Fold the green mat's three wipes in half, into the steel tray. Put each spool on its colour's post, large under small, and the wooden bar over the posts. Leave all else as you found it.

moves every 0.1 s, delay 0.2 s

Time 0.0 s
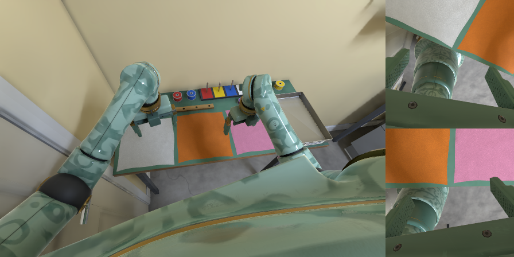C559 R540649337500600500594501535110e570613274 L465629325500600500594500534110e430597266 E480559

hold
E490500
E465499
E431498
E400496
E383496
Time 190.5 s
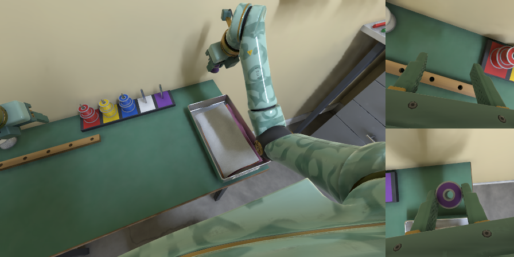C558 R513602377476587544588500548034e547601301 L375608319477586545589500545063e375581226 E480557

L465500478500494500500
L466500478500494500500
L466501479499495500500
L466501479499495500500
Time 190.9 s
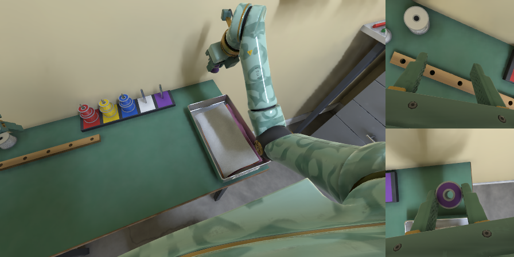C558 R513602377476587544588500548034e547601301 L359608309474586543585499553063e370575214 E480557

L466501479500494500500
L466502479500494501500
L467504479500494501500
L467508480500493500500e499495487
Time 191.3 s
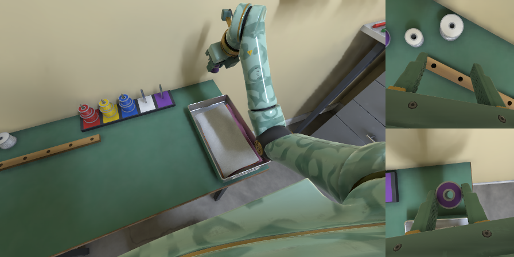C558 R513602377476587544588500548034e547601301 L347609302471587541581499559063e368571208 E480557

L467510480500492500500e500498490
L467512480500492500500
L470511482500492500500
L472511483500493501500
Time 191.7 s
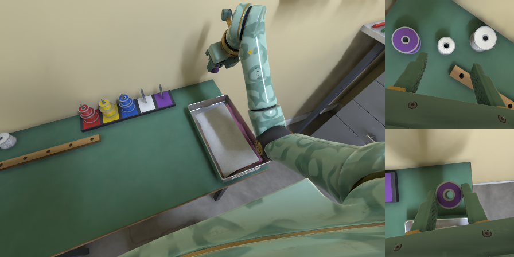C558 R513602377476587544588500548034e547601301 L333612293467587538575500566063e367569202 E480557

L476510485500494501500
L479508487500494500500
L484505490500495500500
L489504493
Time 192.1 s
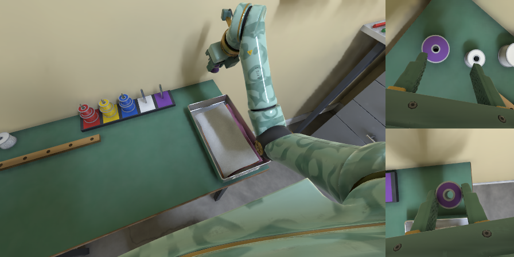C557 R513602377476587544588500548034e547601301 L320617286463587534567500574063e367568200 E480557

L495502496
hold
hold
hold
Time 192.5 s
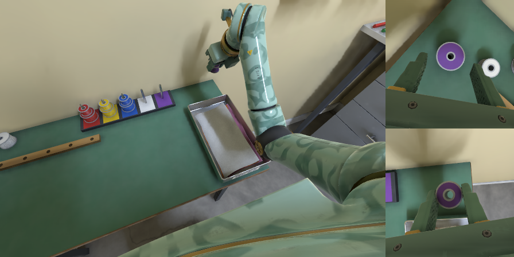C558 R513602377476587544588500548034e547601301 L316619283462587533565500576063e367568200 E480557

hold
hold
L501499501
hold
L501500500
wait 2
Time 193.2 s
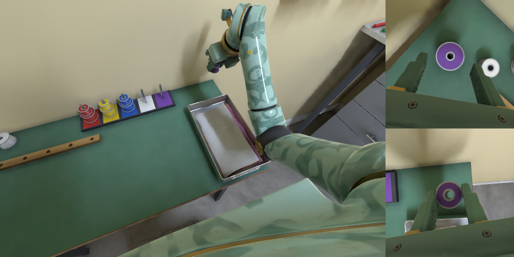C558 R513602377476587544588500548034e547601301 L316619283462587533565500576063e367568200 E480557

L500502501500499500500
L499506502
L499510502
L498512503
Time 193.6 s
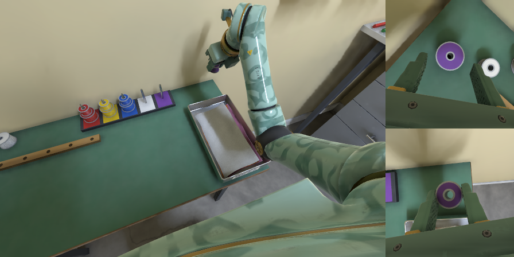C557 R513602377476587544588500548034e547601301 L316620284462587532564500577063e367569201 E480557

L497512503
L496513504
L496513504
L495512504
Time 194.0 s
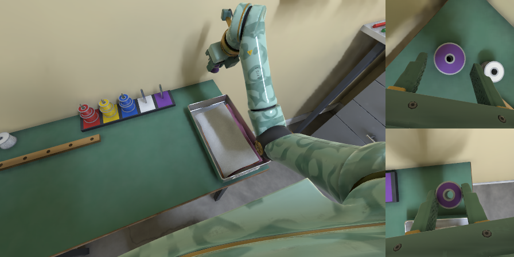C557 R513602377476587544588500548034e547601301 L315624285462587532564500577063e368572203 E480557

L496509503
L498507503
L499503501
L499501500
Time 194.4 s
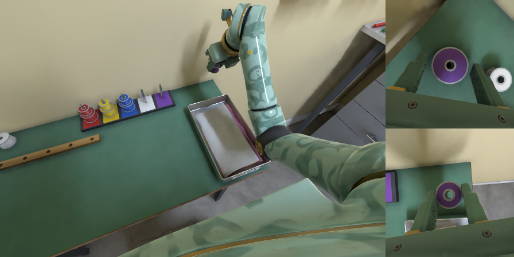C558 R513602377476587544588500548034e547601301 L313629287462587532564500577063e370575206 E480557

L500500499499500500500
hold
hold
L500499500500500500460
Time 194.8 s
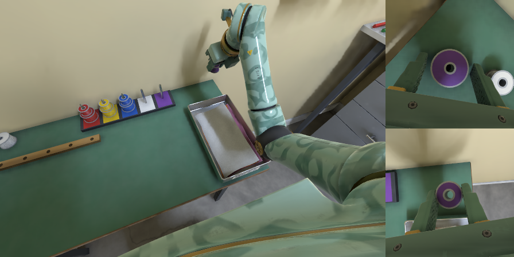C557 R513602377476587544588500548034e547601301 L312630287462587532564500577063e370576207 E480557

L500499500500500500460
L500499500500500500460
L501499500501500500490
L501499500501500500490
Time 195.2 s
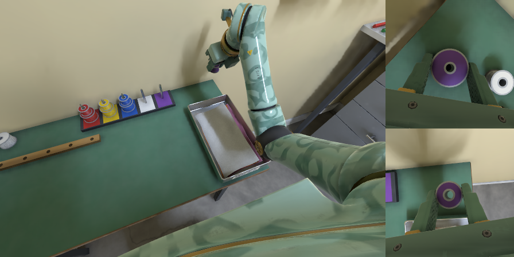C558 R513602377476587544588500548034e547601301 L312630287462587531564500577049e370576208 E480557

L500499500500500500490
hold
hold
hold
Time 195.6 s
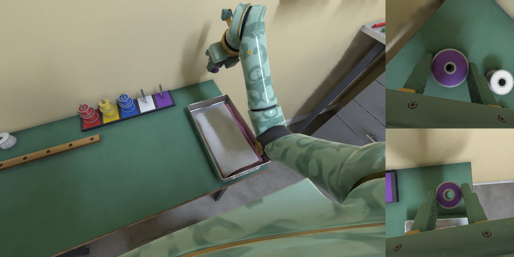C557 R513602377476587544588500548034e547601301 L312630287462587532564500577049e370576208 E480557

L501496499
L502492500
L503488501
L503487501500501501500
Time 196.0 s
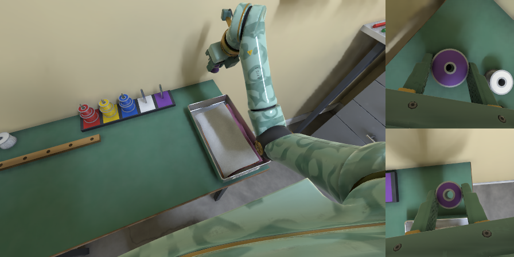C558 R513602377476587544588500548034e547601301 L313629287462587532564500577049e370575207 E480557

L503484501
L504481501
L507479503501501500500
L509479505
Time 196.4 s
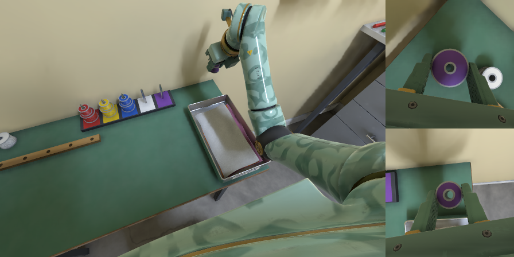C558 R513602377476587544588500548034e548601301 L314624288461587532565501576049e369574206 E480557

L513481508500502500500
L517482512500504500500
L522483515500505500500
L526483517500505499500
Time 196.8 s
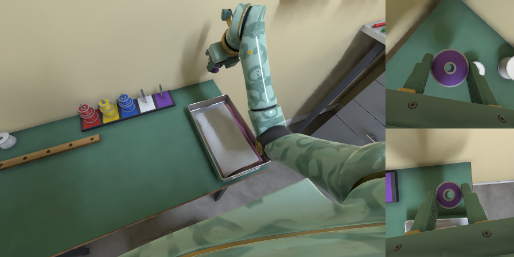C557 R513602377476587544588500548034e547601301 L318616291462586533566501575049e368571205 E480557

L528482519500505500500
L529482519500505500500
L529483519500505500500
L529484519500505500500
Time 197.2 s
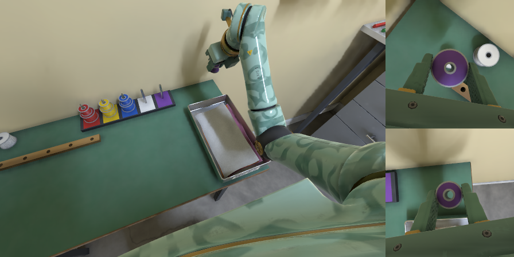C558 R513602377476587544588500547034e547601301 L329609298464586536572501570049e367571208 E480557

L531487519500506499500
L532490518500506499500
L533494517501506500500
L535497516500506500500
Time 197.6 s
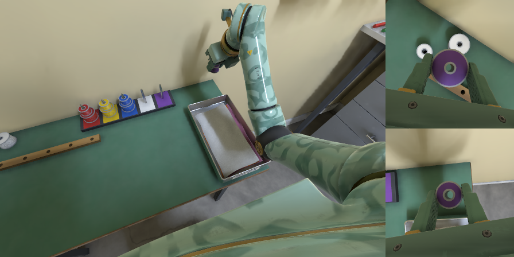C558 R513602377476587544588500547034e547601301 L343602307468587539577500563049e368572216 E480557

L536498516500507500500
L535498516500507500500
L535498516500506500500
L536499516500506500500
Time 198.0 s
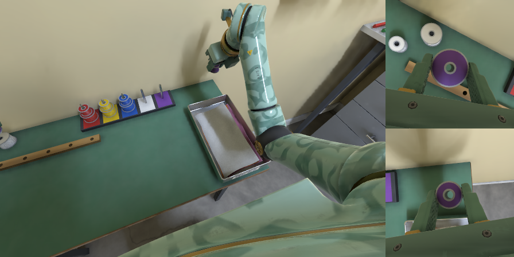C558 R513602377476587544588500547034e547601301 L356602313471586541582500557049e370574220 E480557

L535499516500507500500
L535498516501507499500
L536497516501507499500
L536499516500506500500e513509521
